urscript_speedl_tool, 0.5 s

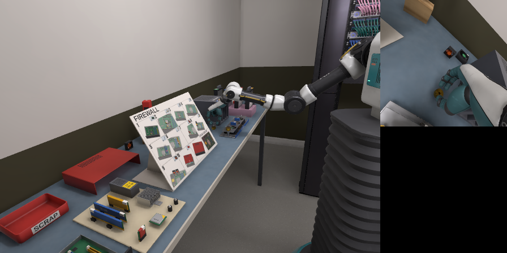R 117 432 1233, 0 100 0, -91 0 41, 20, tips 16 33 122, 23 68 124, 6 68 124, -10 41 64, -22 39 57. Base. Camera 479, -2 34 94, 100 6 0

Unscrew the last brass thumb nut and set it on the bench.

speedl(in_tool([0.003, -0.005, -0.012, 0.00, 0.00, 0.09]), a=5)
rq_move(157)
set_thumb([0.000, 0.000, 0.000])
set_index([0.000, 0.000, 0.000])
set_middle([0.000, 0.000, 0.000])
set_ring([0.000, 0.000, 0.003])
set_little([0.002, 0.000, 0.003])
set_base([0.000, 0.000, 0.000])
